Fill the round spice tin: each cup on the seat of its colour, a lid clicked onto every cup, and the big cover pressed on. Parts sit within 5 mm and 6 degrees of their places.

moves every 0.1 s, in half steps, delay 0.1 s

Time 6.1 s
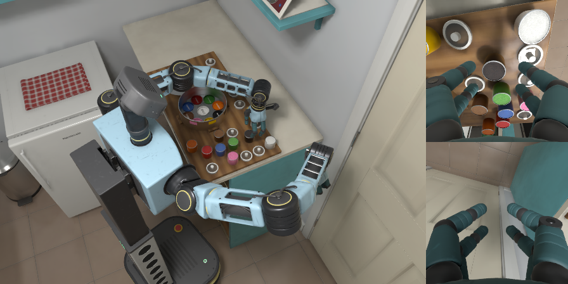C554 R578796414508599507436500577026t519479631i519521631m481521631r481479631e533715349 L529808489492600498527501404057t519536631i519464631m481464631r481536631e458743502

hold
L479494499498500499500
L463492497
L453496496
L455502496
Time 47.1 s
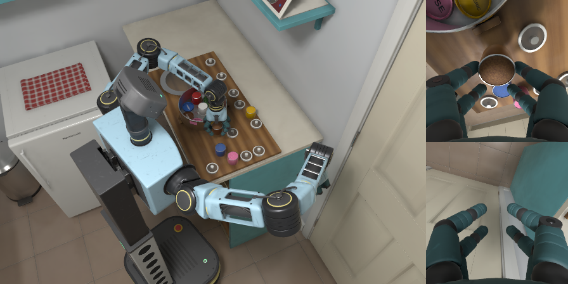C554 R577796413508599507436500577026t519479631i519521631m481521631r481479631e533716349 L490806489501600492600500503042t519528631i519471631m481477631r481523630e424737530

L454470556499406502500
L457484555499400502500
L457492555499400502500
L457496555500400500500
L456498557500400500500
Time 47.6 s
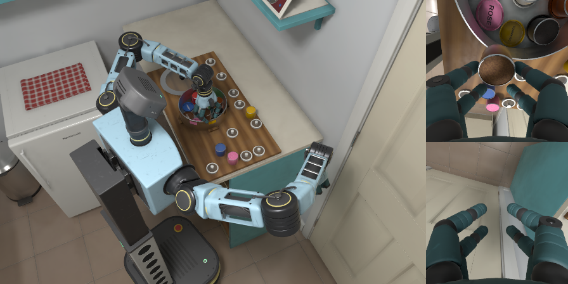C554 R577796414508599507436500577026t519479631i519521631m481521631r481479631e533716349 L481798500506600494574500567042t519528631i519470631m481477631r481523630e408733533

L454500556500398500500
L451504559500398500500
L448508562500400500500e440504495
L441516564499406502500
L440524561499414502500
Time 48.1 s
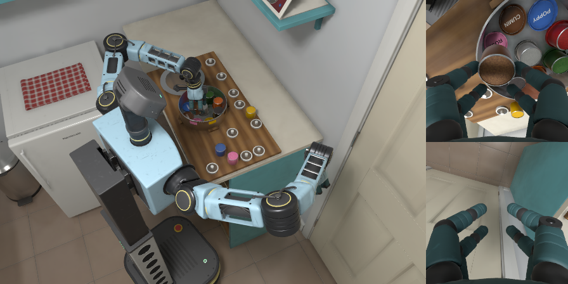C554 R577796414508599507436500577026t519479631i519521631m481521631r481479631e533716349 L471799514509600500505500600042t519528631i519471631m481477631r481523630e392735534

L448538549502434501500
L462544535502458501500
L479534518502480501500
L489516507
hold
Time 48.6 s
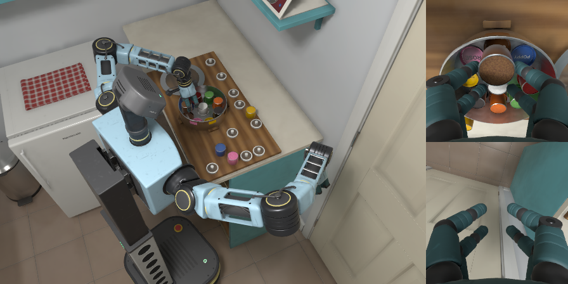C554 R577796414508599507436500577026t519479631i519521631m481521631r481479631e533716349 L461807524508600503460500592042t519528631i519471631m481477631r481523630e382739532

hold
hold
L501522498
L501544496
L501558496
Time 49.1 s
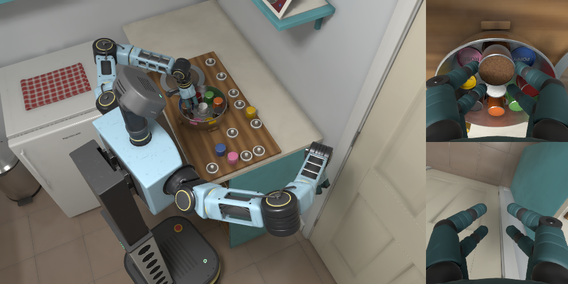C554 R577796414508599507436500577026t519479631i519521631m481521631r481479631e533716349 L461809524507600504460500592042t519528631i519471631m481477631r481523630e382739532

L501554498
L498540499
L496526499
hold
hold
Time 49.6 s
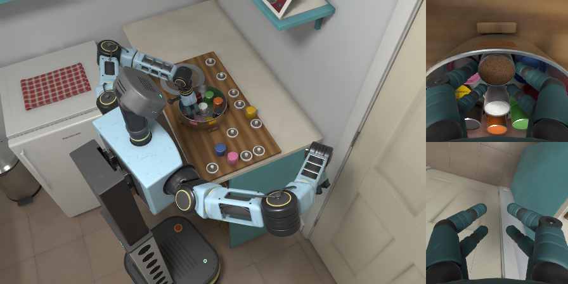C554 R577796414508599507436500577026t519479631i519521631m481521631r481479631e533716349 L461819524507600504460500592042t519528631i519471631m481477631r481523630e384742533

hold
Lt500497499i500505499
L500498500t500499500i500502500
Lt500501500i500499500m500499500r500501500
L498492499t500503500i500497500m500496500r500504500
L498468499t500505500i500495500m500494500r500506500
L502440494498502499500t500505500i500495500m500492501r500508501
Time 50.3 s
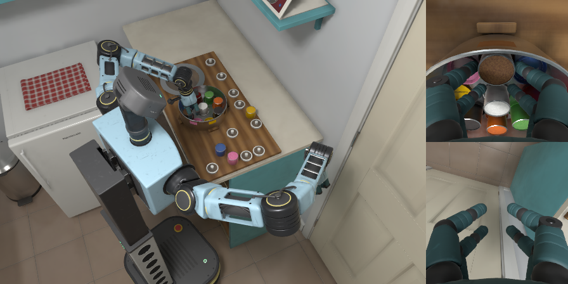C554 R577796414508599507436500577026t519479631i519521631m481521631r481479631e533716349 L461819524507600504460500592046t519530631i519468631m481475631r481525631e384742533

L520422469499510497500t500502500i500499500m500493501e510470502
L539420440502522494500m500495500r500505500
L556438416503536491500r500503500
L564460406504548489500
L565480402501556485500t500499500
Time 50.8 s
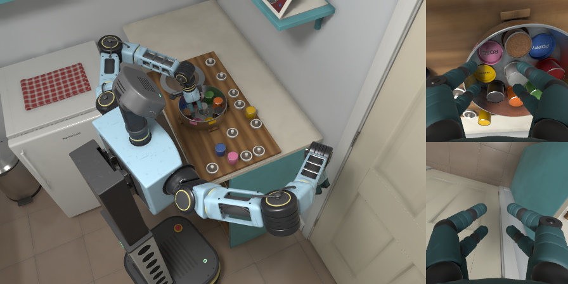C554 R577796414508599507436500577026t519479631i519521631m481521631r481479631e533716349 L469804514512599503474500597052t519534631i519466631m481468631r481532631e388737533

L562490403499558485500
L558494404497560484500
L557496406497560484500e572494496
L557500406495560483500e573494492
L559502406495560483500e574502490
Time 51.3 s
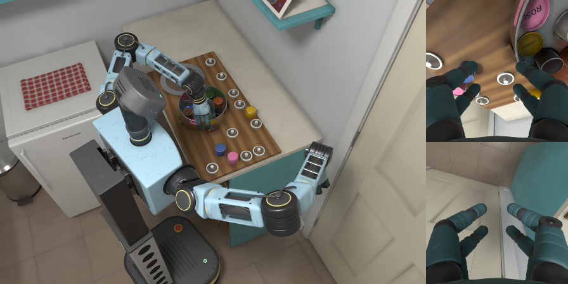C554 R577796414508599507436500577026t519479631i519521631m481521631r481479631e533716349 L483801492522597496519500598051t519533631i519466631m481467631r481533631e404735534

L559506406495556485500e580510484
L558512408494550487500e581516480
L549520424493536489500
L535526445495524492500
L517520470
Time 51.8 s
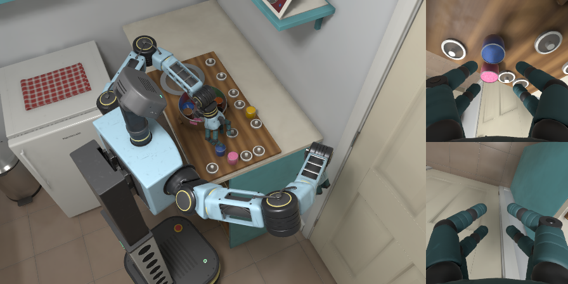C554 R577796413508599507436500577026t519479631i519521631m481521631r481479631e533716349 L496804473527595483553500585051t519533631i519466631m481467631r481533631e422736530

hold
hold
L497500501
hold
L498504499t500504500i500497500m500496500r500504500
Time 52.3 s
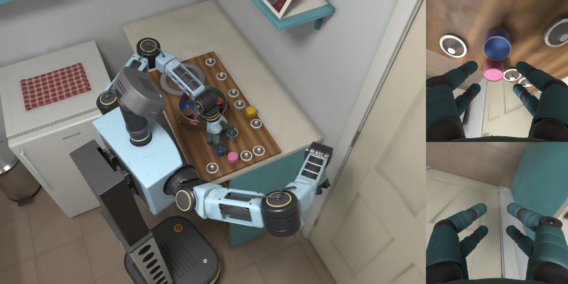C554 R577796414508599507436500577026t519479631i519521631m481521631r481479631e533716349 L497806470528594481556500583051t519533631i519466631m481467631r481533631e425738529

L497520501
L496538501
L496548501
L496548501
L496538501
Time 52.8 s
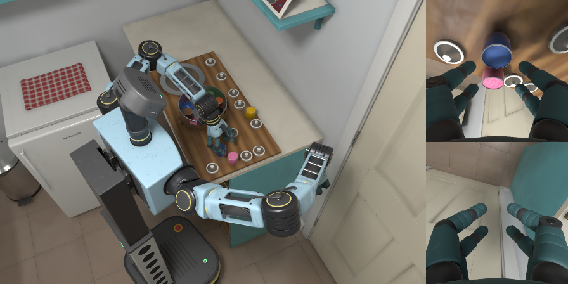C554 R577796414508599507436500577026t519479631i519521631m481521631r481479631e533716349 L497814470527594481556500583057t519537631i519464631m481464631r481536631e426742529

L496524499
L498512499
hold
hold
hold
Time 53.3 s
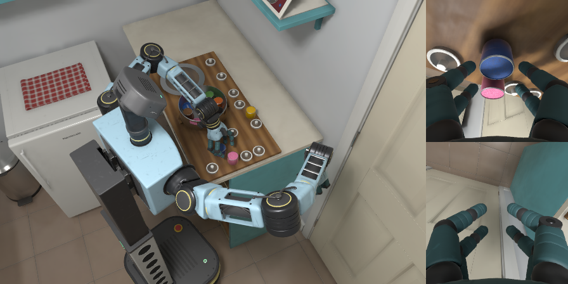C554 R577796413508599507436500577026t519479631i519521631m481521631r481479631e533716349 L497817470528594481556500583057t519537631i519464631m481464631r481536631e427744529

Lt500494500i500506500m500506500r500494500
Lt500488500i500512500m500512500r500488500
Lt500488500i500512500m500512500r500488500
Lt500497499i500505499m500505499r500495499
Lt500498499i500505498m500503499r500497499
hold
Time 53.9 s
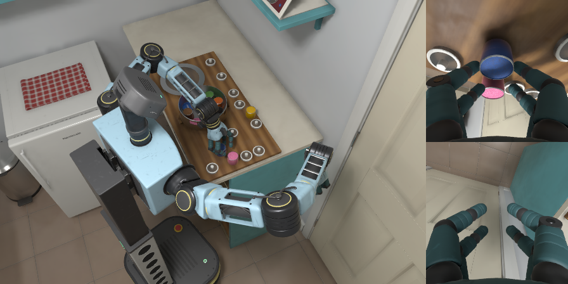C554 R577796413508599507436500577026t519479631i519521631m481521631r481479631e533716349 L497817470528594481556500583042t519529631i519470632m481474631r481526631e427744529

L496492501t500494499i500508499m500504500r500496500
L494464504
L489432513e481462506
L472408543501496498500
L453402577500494500500
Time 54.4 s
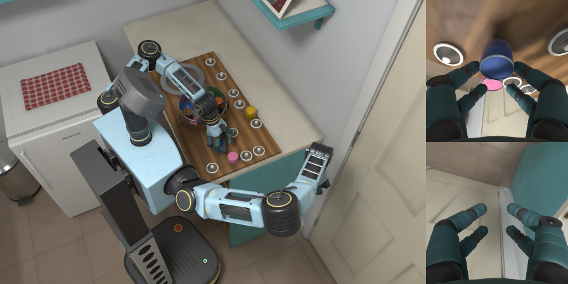C554 R577796414508599507436500577026t519479631i519521631m481521631r481479631e533716349 L497810472528594481556500583041t519528631i519471632m481478630r481522631e425741530

L433422610500490500500
L422450629500488500500
L416476640500484500500
L414492643499484502500
L414500643501482503500e373518482
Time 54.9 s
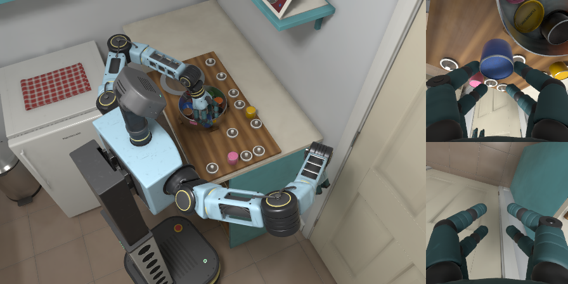C554 R577796414508599507436500577026t519479631i519521631m481521631r481479631e533716349 L482797497531594484548500588041t519528631i519471632m481478630r481522631e397737534

L414504643501482503500e384512473
L417510642502484501500
L420520635502486501500
L436532607
L455540573501494503500
